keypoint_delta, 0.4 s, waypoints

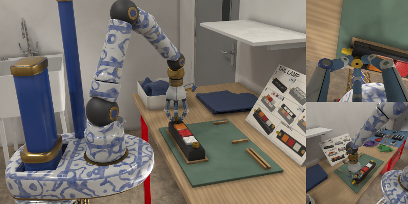R 83 591 1334, 0 100 1, -3 1 -100, 19, tips 0 -18 145, 15 10 145, -14 9 145. Base. Camera 676, -1 36 93, 100 3 0

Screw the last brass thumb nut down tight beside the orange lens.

R500500502472500498525500500t500496500i504501500m497502500 B500500500
